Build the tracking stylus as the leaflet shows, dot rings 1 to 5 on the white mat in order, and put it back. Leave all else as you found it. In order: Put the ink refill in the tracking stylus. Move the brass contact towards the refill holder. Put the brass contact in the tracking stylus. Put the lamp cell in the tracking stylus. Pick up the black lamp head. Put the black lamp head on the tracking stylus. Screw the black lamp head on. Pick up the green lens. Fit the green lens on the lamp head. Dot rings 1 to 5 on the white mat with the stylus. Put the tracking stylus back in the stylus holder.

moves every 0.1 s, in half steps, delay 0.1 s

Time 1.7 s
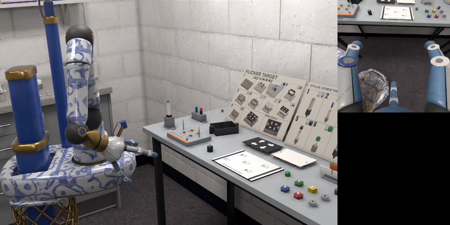C516 R468632579571559540520538410142t500418647i571541647m429541647e426527599

hold
R500498500t500506500i495497500m505497500
R500496500t500512500i490494500m510494500
Rt500511500i490494500m510494500
Rt500509499i491495499m509495499
Rt500506500i491495500m509495500
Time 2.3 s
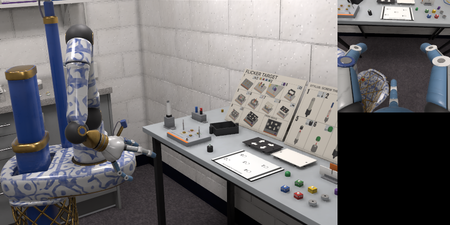C516 R468632579570559540520538410126t500429647i561535647m439535647e426527599

Rt500505500i490495500m510495500
Rt500506500i490494500m510494500
Rt500507500i490494500m510494500
R500492500t500508500i490494500m510494500e500492500
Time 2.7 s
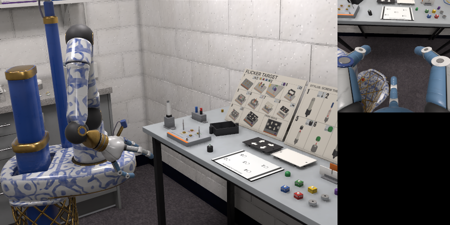C516 R468632579570559540520538410103t500437647i550529647m450529647e426527599

R500478500t500508500i490494500m510494500e500478500
R500462500t500508500i490494500m510494500e500464500
R500450500t500508500i490494500m510494500e498454505
R500444500t500508500i489494500m511494500e497452510
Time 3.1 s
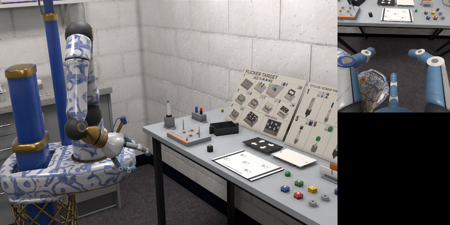C516 R468627579570559540520538410077t500447647i538522647m462522647e426523599

R500450500t500511500i489494500m511494500e498454507
R500456500t500512500i489494500m511494500e500458500
R500460500t500512500i490494500m510494500e501458497
R500460500t500512500i495497500m505497500e501458497
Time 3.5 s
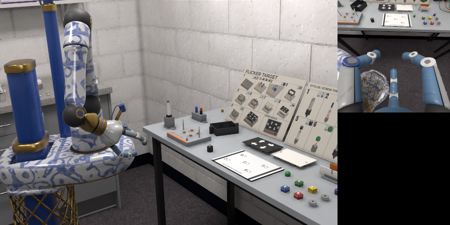C516 R468617579570559540520538410049t500460647i525515647m475515647e425513601

R500468500t500513500i496498500m504498500e503462490
R500482500t500507500i497498499m503498499e504474488
Rt500510496i485491493m515491493
Rt500503500i500499500m500499500
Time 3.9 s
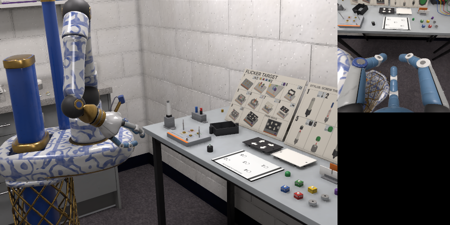C516 R468610579571559540520538410029t500475647i518511647m482511647e426506599

Rt500507498i494496497m506496497
Rt500500502i507504503m493504503
Rt500499501
B503500503
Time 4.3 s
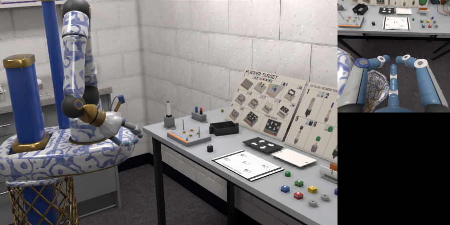C516 R468610579570559540520538410016t500481645i513507644m487507644e426506599

B509500510
B518501520
B526502528
B533502536
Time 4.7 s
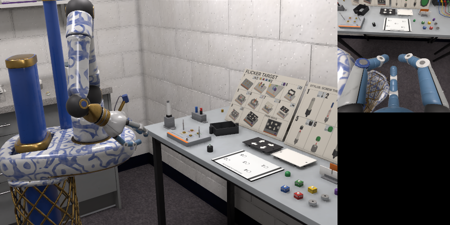C516 R473610581569559542522538410026t500479647i518510647m482510647e431505600

B538503543
B543504548
B547504552
B549504554
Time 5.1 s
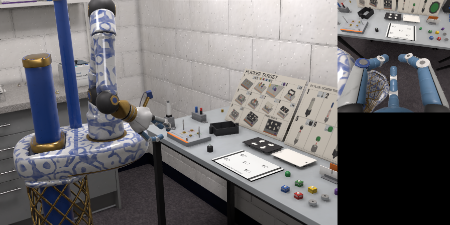C516 R493610593564559550533538413026t500479647i518510647m482510647e449505606

B549504555
B548504554
B546504551
B543503547
